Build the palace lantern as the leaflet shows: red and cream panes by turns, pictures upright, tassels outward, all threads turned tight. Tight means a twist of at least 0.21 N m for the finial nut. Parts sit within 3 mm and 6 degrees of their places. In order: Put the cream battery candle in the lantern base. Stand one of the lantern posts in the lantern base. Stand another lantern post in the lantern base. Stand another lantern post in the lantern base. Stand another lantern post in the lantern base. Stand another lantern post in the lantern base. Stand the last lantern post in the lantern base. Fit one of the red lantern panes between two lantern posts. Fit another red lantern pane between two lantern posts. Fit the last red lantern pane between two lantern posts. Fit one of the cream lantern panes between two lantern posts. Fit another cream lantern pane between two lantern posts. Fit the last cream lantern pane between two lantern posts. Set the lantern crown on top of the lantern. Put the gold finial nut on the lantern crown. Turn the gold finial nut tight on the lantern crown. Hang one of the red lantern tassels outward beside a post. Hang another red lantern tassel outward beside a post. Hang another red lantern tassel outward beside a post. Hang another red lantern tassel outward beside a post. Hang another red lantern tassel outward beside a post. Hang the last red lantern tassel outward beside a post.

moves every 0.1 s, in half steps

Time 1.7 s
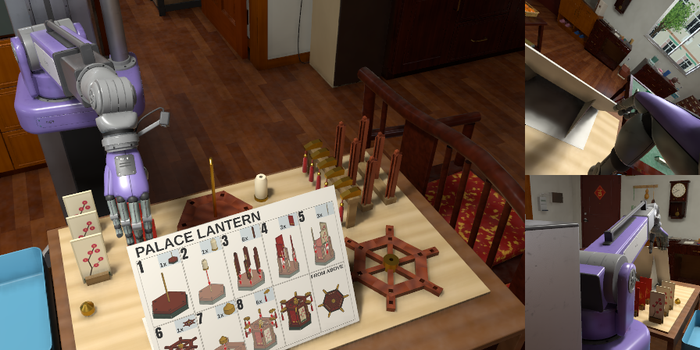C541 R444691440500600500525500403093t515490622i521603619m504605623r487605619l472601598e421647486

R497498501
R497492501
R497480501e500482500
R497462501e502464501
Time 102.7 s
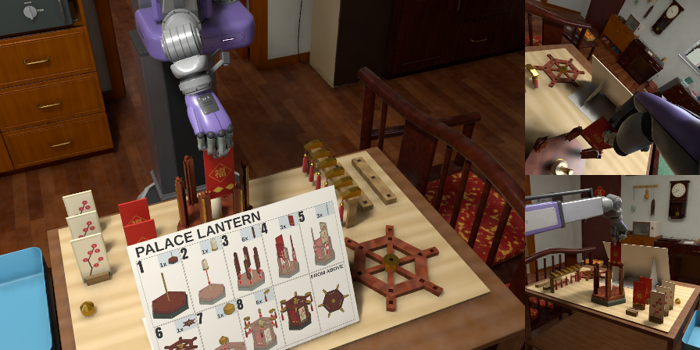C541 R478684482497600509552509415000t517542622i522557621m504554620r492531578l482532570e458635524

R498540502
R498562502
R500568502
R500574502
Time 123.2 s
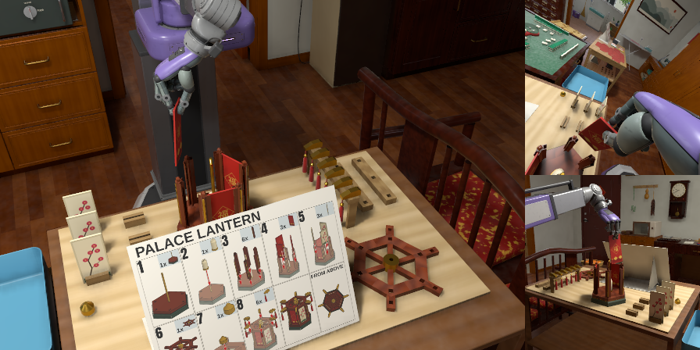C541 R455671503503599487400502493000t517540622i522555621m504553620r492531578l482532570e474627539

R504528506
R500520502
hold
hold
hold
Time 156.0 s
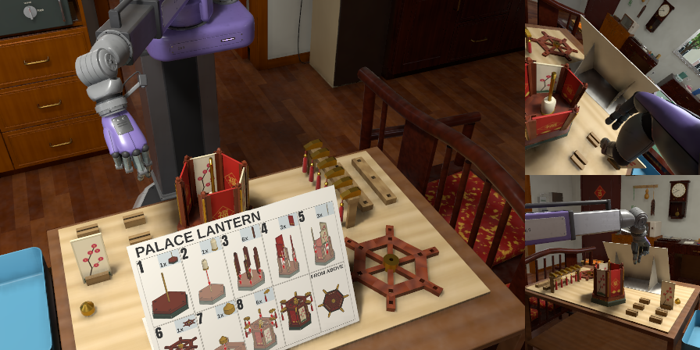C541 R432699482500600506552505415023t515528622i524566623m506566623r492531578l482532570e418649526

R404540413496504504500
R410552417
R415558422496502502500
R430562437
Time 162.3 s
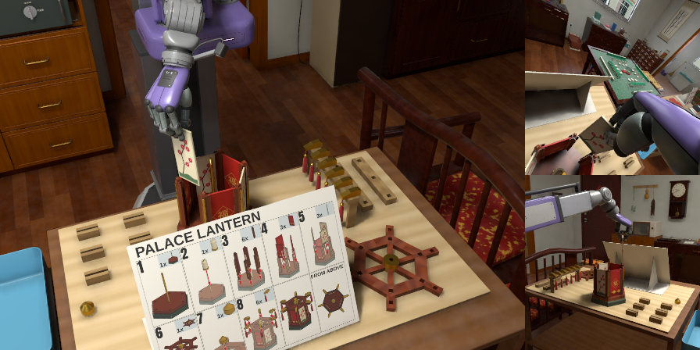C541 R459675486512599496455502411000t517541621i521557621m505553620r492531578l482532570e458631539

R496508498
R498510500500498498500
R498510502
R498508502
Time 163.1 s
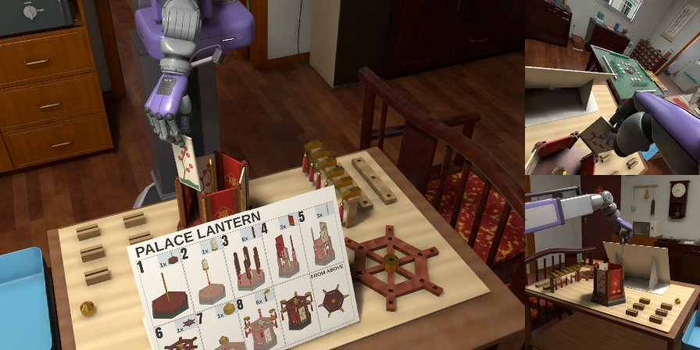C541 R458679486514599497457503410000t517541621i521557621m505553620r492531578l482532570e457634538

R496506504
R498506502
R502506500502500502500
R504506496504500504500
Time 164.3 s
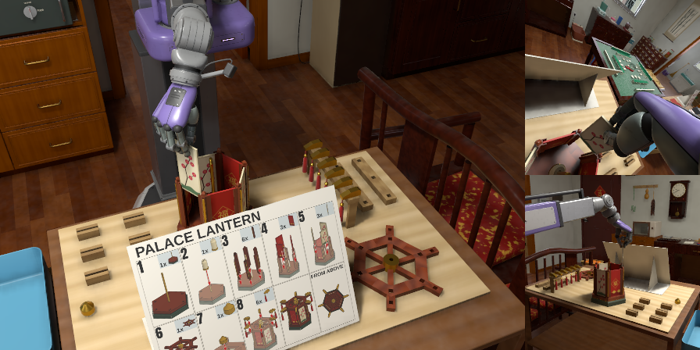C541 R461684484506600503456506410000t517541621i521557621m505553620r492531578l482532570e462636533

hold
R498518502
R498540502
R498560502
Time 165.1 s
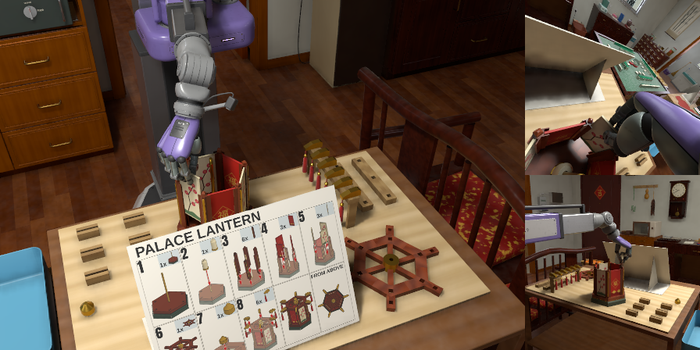C541 R461703484506600503456506410000t517541621i521557621m505553620r492531578l482532570e462653533

R500562502
R498546502
R498532502
hold
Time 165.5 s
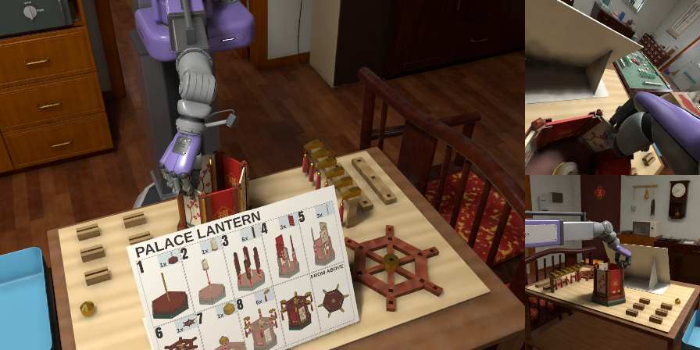C541 R461714484506600503456506410000t517541621i521557621m505553620r492531578l482532570e462662534

hold
R498498502
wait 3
Rt499502499i500497499m500497499
R500496500t499500500i500499500m500499500
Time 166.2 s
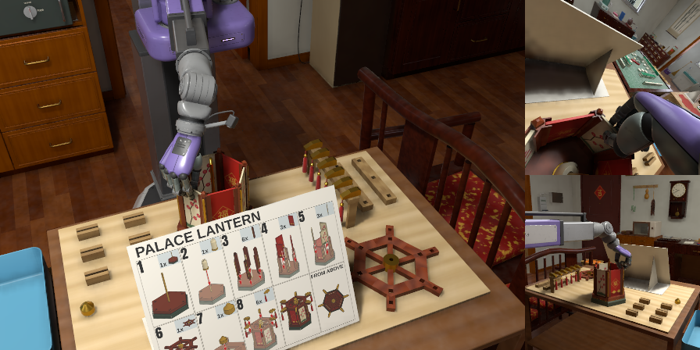C541 R461714484506600503456506410000t517541621i521557621m505553620r492531578l482532570e462662534

Rt500499500i500501500m500501500
hold
Rt500500499i500502500m500502500
R498496502t500499500i500502500
R498480502t500495499i500505500m500505500
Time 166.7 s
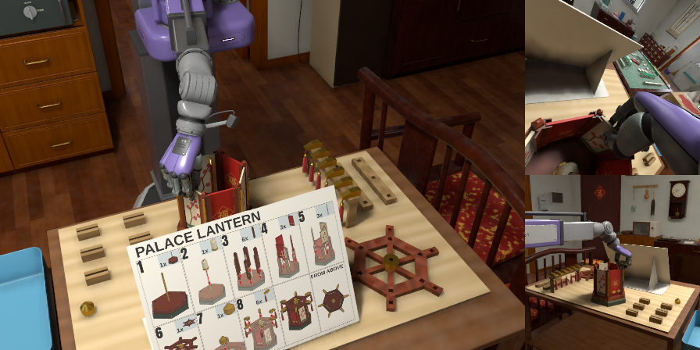C541 R461714484506600503456506410004t517539621i521559621m505555621r492531578l482532570e462662533

R498462502t499488500i501512501m500510501
R500450502t499485501i502516502m501515502
R504446502t499485501i502517501m501516502
R520444503500496500500t499487500i501515500m501515501
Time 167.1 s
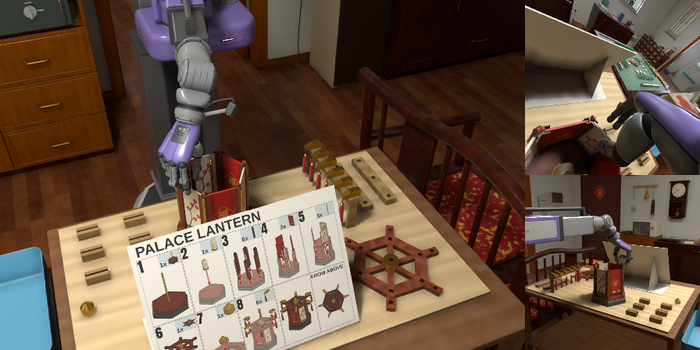C541 R461707484506600503456506410028t516527622i522572623m505567622r492531578l482532570e462654534

R542442507500490500500t500490500i501510500
R571438511500484502500t500494500m500506500
R595438515500480502500i500501500
R613448516500476502500i500498500
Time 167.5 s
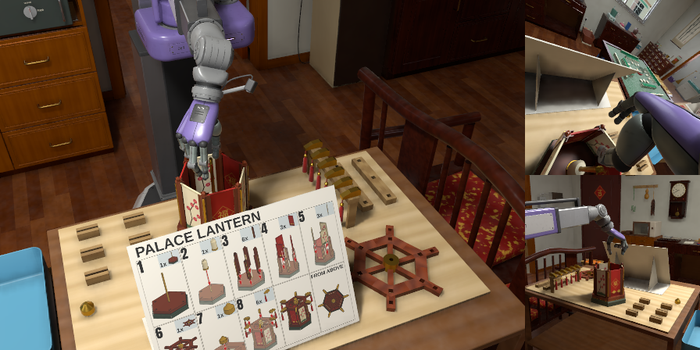C541 R475693486505600503465505406051t515516622i524584623m506580623r492531578l482532570e472644535

R621462517498474500500i500497500
R625478517498474500500i500497500
R625494519498474500500i500497500
R627512519500474502500
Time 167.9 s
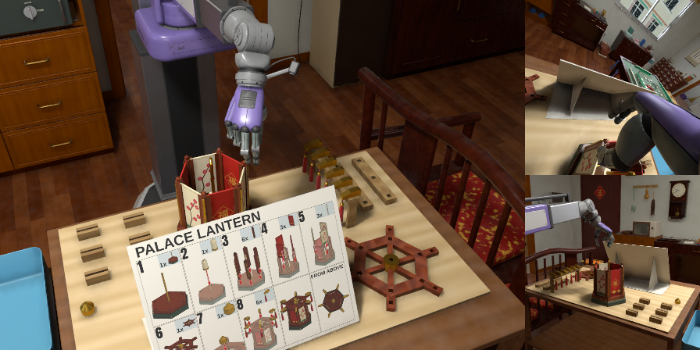C541 R500688489503600503483503402050t515515622i523581623m506580623r492531578l482532570e490640538

R623526519500474500500
R621538517498474500500
R617548516498474500500
R613556516498476500500
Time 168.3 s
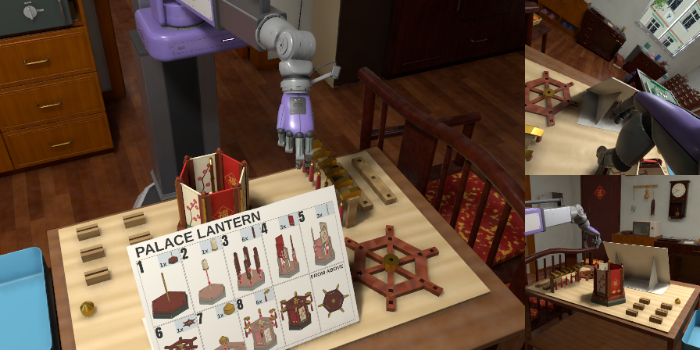C541 R526696492500600503501503400050t515515622i523580623m506580623r492531578l482532570e509647541

R607564516498476498500
R605570516498476498500
R603576515498478498500
R599578515498480500500
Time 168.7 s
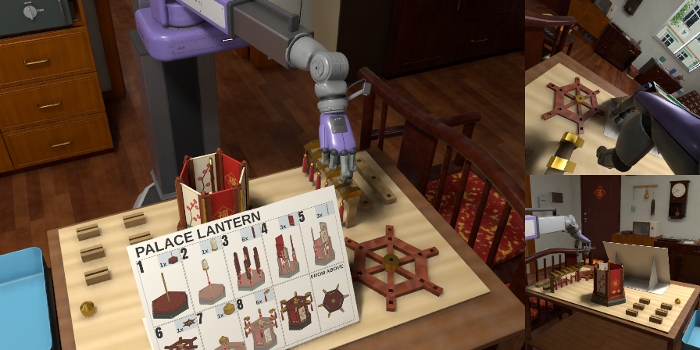C541 R548710495500600502518502402050t515515622i523580623m506580623r492531578l482532570e525659542

R595578515498480500500
R591574513498480498500
R585568512498480498500
R565548511498484498500
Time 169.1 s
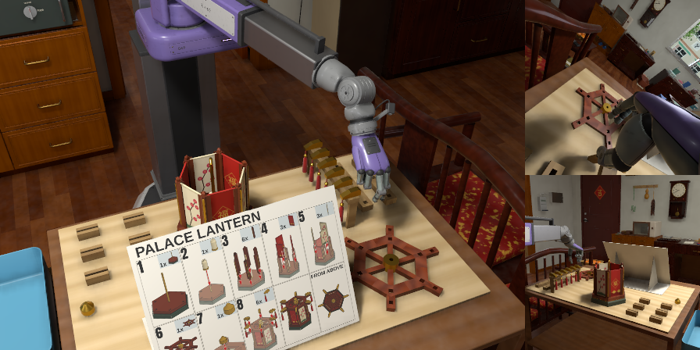C541 R568726498499600501531501405050t515515622i523580623m506580623r492531578l482532570e539673542

R546526507498490498500
R520510503
hold
hold
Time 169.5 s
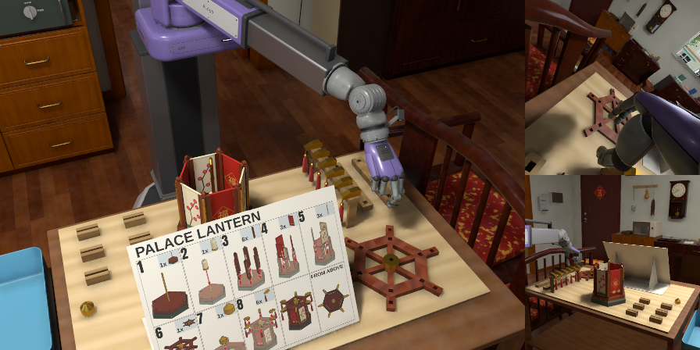C541 R574730499500600500536500407050t515515622i523580623m506580623r492531578l482532570e544676542

hold
hold
hold
R496496500
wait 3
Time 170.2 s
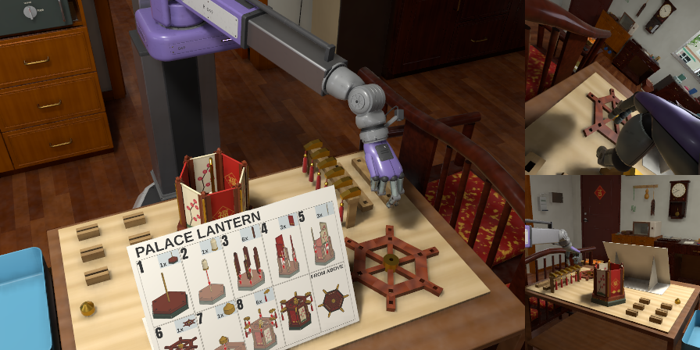C541 R574729499500600500536500407050t515515622i523580623m506580623r492531578l482532570e544676542

B503499500
B513495500
B528489500
B540484500
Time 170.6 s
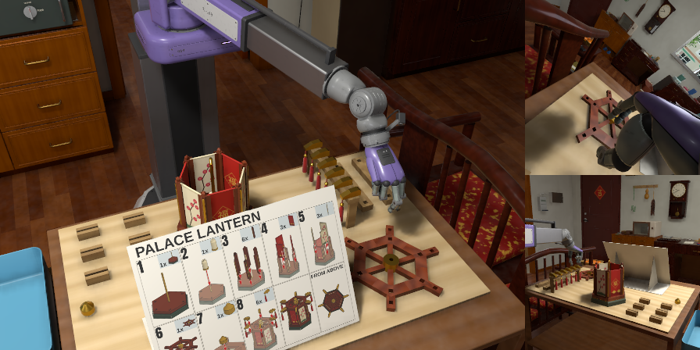C541 R574729494500600499536499407050t515515622i523580623m506580623r492531578l482532570e544676537

B548481500
B549481500
B546483500
B538486499
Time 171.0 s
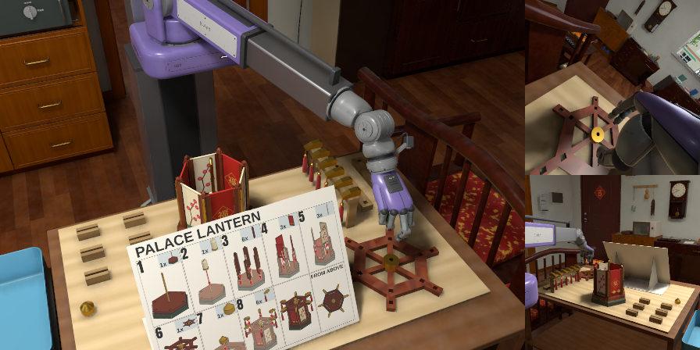C541 R574730470500600500536500407050t515515622i523580623m506580623r492531578l482532570e544676516

B525490499
hold
hold
R498496504
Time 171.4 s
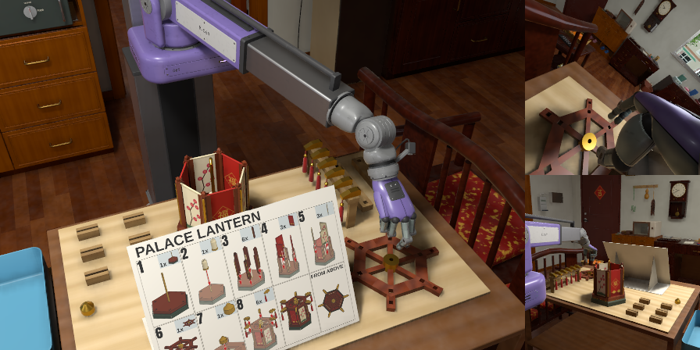C541 R574729466500600500535500407050t515515622i523580623m506580623r492531578l482532570e544676509

hold
hold
hold
hold
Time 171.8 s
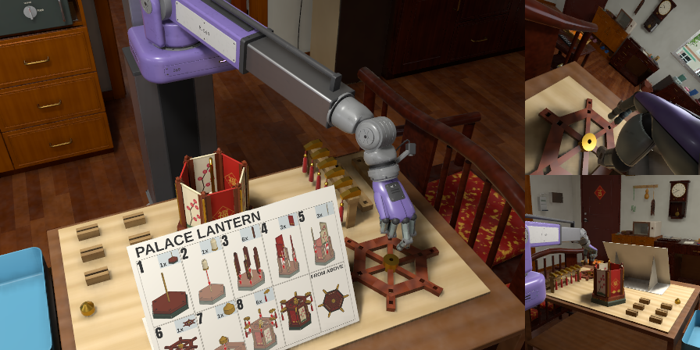C541 R574729465500600500535500406050t515515622i523580623m506580623r492531578l482532570e544676509

R498518502
R498540500
R500556500
R500560500
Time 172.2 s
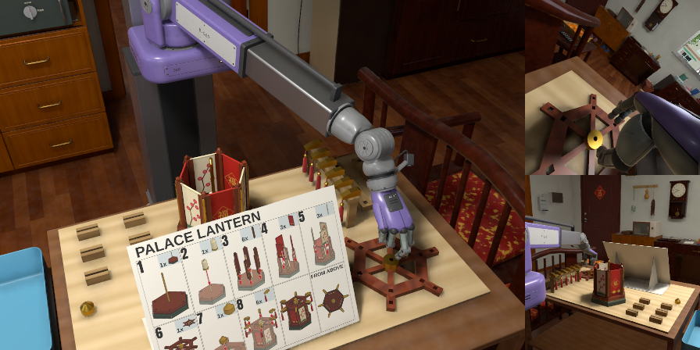C541 R574738465500600500535500407050t515515622i523580623m506580623r492531578l482532570e544683508

R498554502
R496550502
R498542502
R498538500
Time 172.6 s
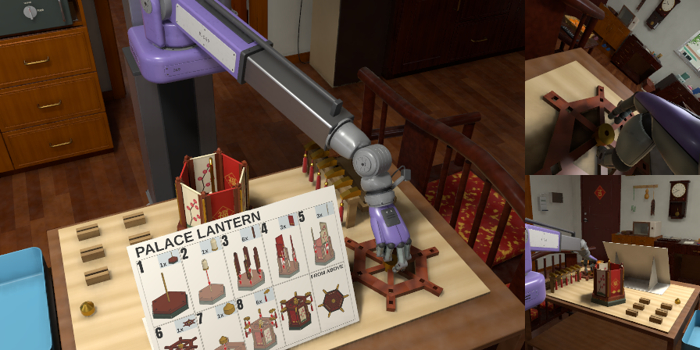C541 R574749465500600500535500406050t515515622i523580623m506580623r492531578l482532570e544692508

R498520500
R498506502
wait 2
Ri500498500m501499500
Rt500504500i500495500m501495500
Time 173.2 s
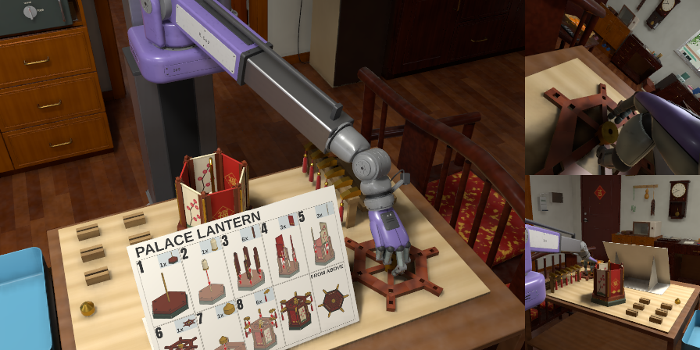C541 R574751465500600500535500406050t515515622i523580623m506580623r492531578l482532570e545695508

Rt500507500i500491500m501492500
Rt500510500i500489500m500496500
Rt500509500i500495500m499502500
Ri500495500
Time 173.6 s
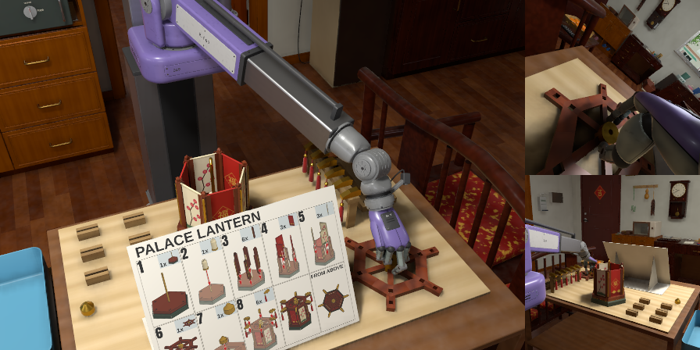C541 R574751465500600500536500407037t515522622i524571623m507577623r492531578l482532570e545695508

Rt500501499m499496499
Rt501508497i499493499m500489498r500499497l501500498
Rt501516495i499490498m500485497r500499496l501499496
Rt502519494i499490498r500499496l502499496
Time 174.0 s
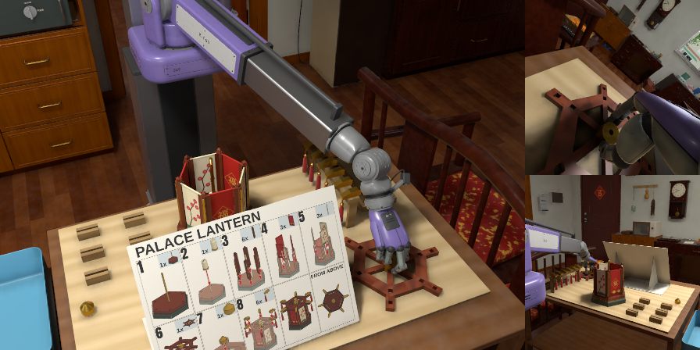C541 R574751465500600500536500407032t515523622i523567623m507574623r492531575l482531567e545695508

Rt502521494i499489498r500499496l502499496
Rm498490498r500499496l502500496
Ri499489498r500499496l501499496
Rr500499496l501499496
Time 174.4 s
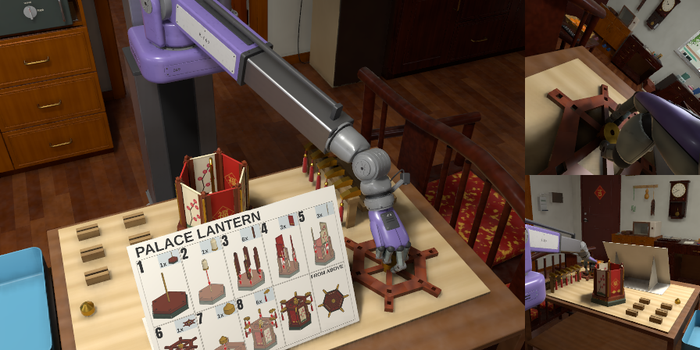C541 R574751465500600500536500407030t515525622i523567623m507572623r492530572l484531563e544695508

Rt503521493i499487497m499490497r500499496l500499496
R496496500
R498480500r500499496l500501498
R498460500r500499496
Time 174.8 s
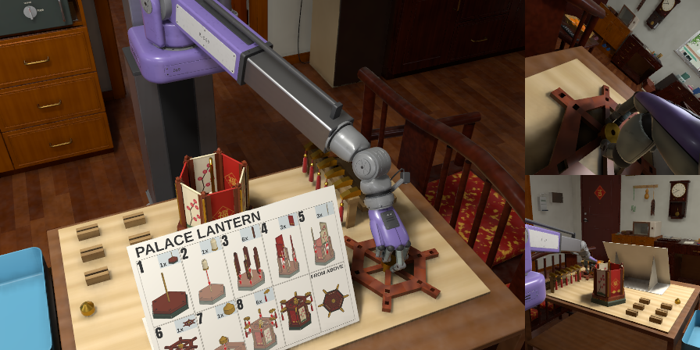C541 R574749465500600500535500407027t515526621i524566623m506571623r492528568l483530558e544694508

R504434502
R506412502r500500497l500501499
R499394508
R489380515
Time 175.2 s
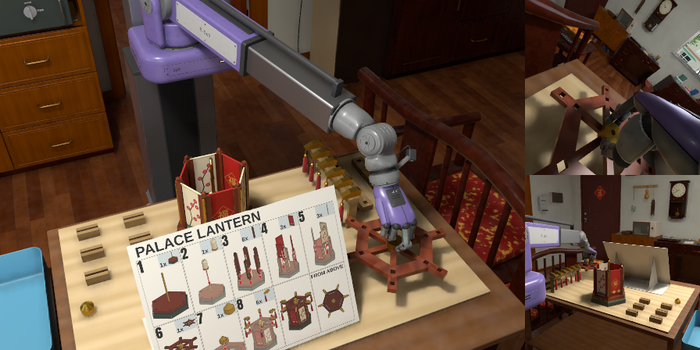C541 R575734465500600500535500406027t515527621i524566623m506571623r492528565l483531557e545680509

R476374524t504519494r500501497
R464380530
R453384537
R445390540
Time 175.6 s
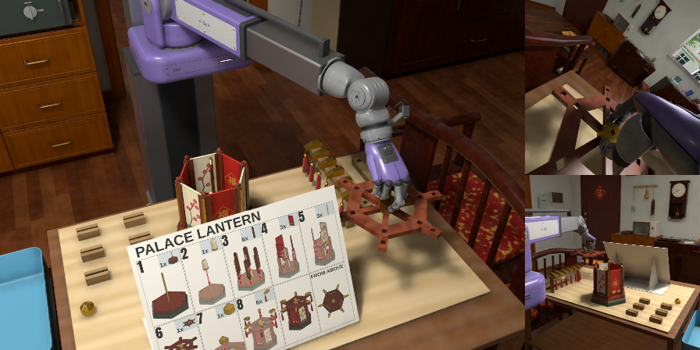C541 R569709471500600500535500406027t516526621i524566623m506571622r492529564l483531556e538659515

R439396544t502518494m500492498
R432398547500500500500
R428402549
R426404551t502517495m500493498
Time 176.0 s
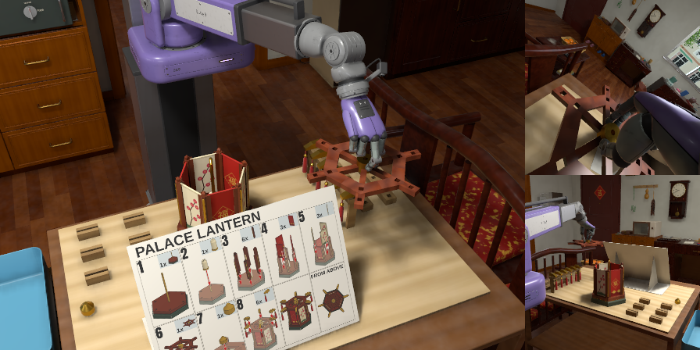C541 R556689481500600499535499407027t516526621i524566623m506571623r492529564l483531556e526642525

R430412547500498500500i498489498
R437422544
R450438533
R467456520500500500500t502515496i498490498m500494498
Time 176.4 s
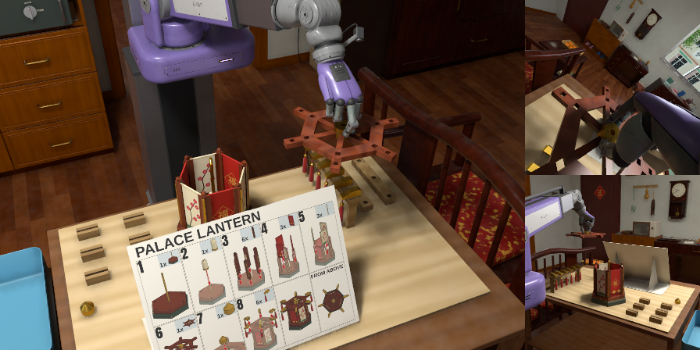C541 R544673490501600499536499407027t516526621i524566623m506571623r492529564l483531556e514629534

R483476509t501513496
R494490504t501512497i498491498m500495499
Rt501511497i498492498m500496499
hold
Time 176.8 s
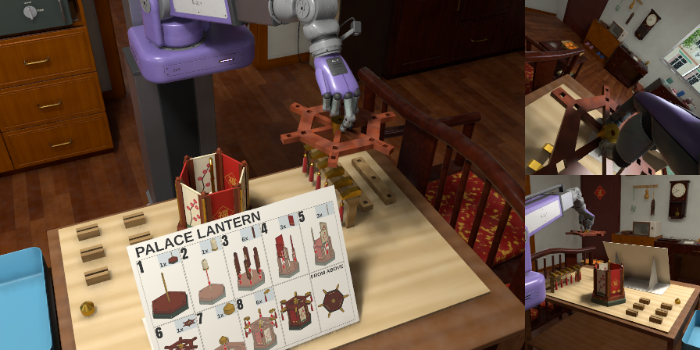C541 R542670491501600499536499407027t515526622i524565623m506571623r492529564l483531556e513627535

Rt502511497i499493498
Rt502512497 B497494500
Ri499492498 B492484500
Rt502514496i498491498m500494498 B486473500
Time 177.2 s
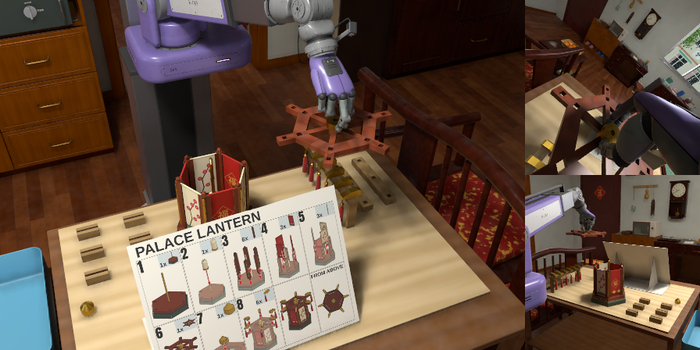C541 R538671491500600499536499407027t515526622i524565623m506571623r492529564l483531556e509627535

Rt502516495i498490498 B482463500
Rt502517495i498489498m500492498 B477454500
B473448500
Rm500493498 B470442500
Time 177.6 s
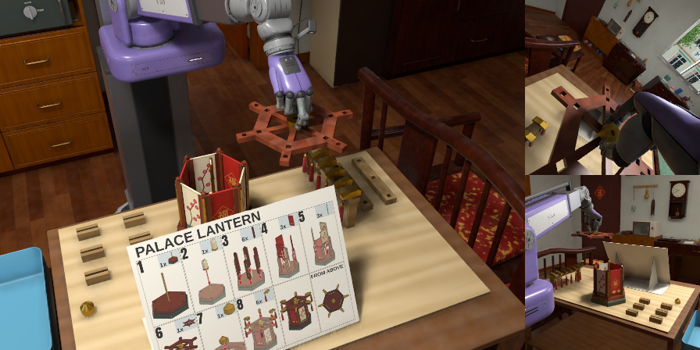C541 R516671493501600499536499407027t515526622i524565623m506570623r492529564l483531556e489627537

Rt502514496i498490498m500494498 B470440501
Rt501513497i498491498m500495498 B470440501
Rt501511497i499492498 B471443500
Rt501510498m501496499 B473446500
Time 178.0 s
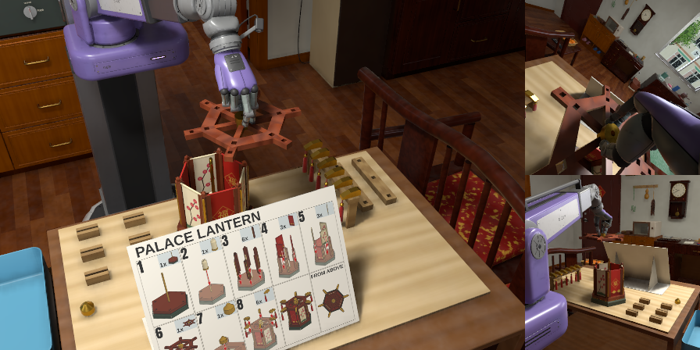C541 R489670496501600499536499407027t515525622i524565623m506570623r492529564l483531556e463627539

Ri499493498m501497499 B477454500
Rt502512497 B481463500
Rt502513497m500496499 B486474500
Rt502514496 B492484500
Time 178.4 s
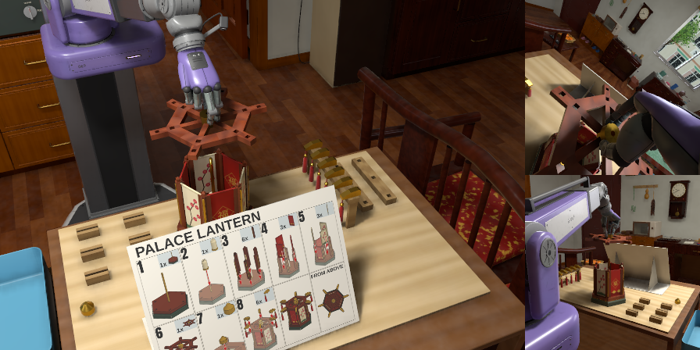C541 R473670497501600499537499407028t515525622i524565623m507570623r492529564l483531556e445627541

Rt502515496i498492499m500495499
hold
Rt502513496m500494498
Rt502510497i499492498m500495498
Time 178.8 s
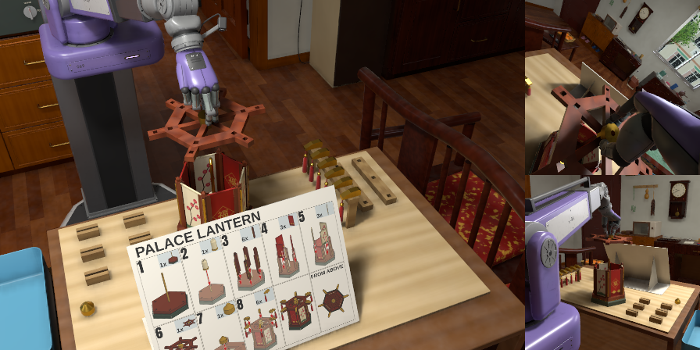C541 R472671497501600499537499407027t515526622i523565623m507571623r492529564l483531556e443627541

Rt501508498i499494499m500496499
Rt501507498i499495499m500498499r499500499l501500501
Rr499500500l501500502
Rr499500501l501500503
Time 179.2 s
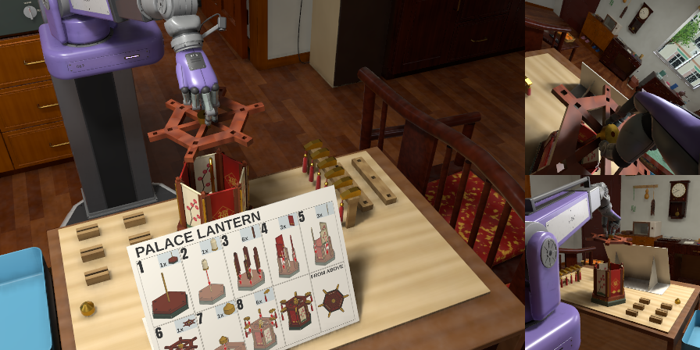C541 R472671497501600499536499407028t515524622i523564623m507571623r492529564l483531557e443627541

Rt502509498
Rt502511497m500496499r500501499
R496500502t499499501i501506501m500498501r500502510l500501511
R496514500l500500508
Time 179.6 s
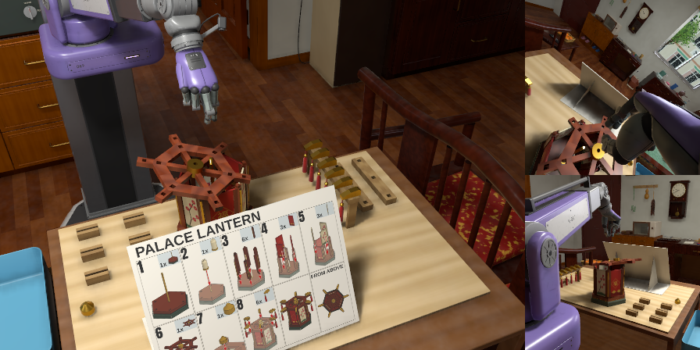C541 R472670497501600499537499407016t517533620i523561623m507568622r492529568l483531560e443627541

R496526500r499502507
Rr499501503l500500502
R496504502r500501502l500501502
Rr500500502
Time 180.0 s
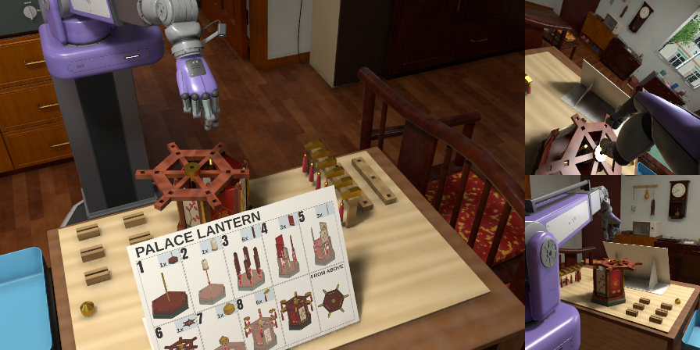C541 R472674497501600499536499407024t515528622i524567623m507568623r491531576l483531567e443630541

Rr500500502l500501502
R498498500l500501503
hold
hold
